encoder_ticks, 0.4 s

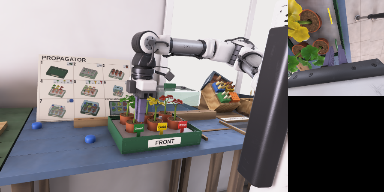R joints 21 105 -80 126 -72 89 3, 505 265 109, -1 0 -100, -97 -23 1, 13. Torso joints 567. Base. Camera -63 356 301, 96 -17 -21, -16 -98 8
2283,3245,1138,3481,1234,3061,2086,13,567,0,0,2048

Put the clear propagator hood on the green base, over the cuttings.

2303,3306,1264,3399,1350,3155,2035,40,567,0,0,2048
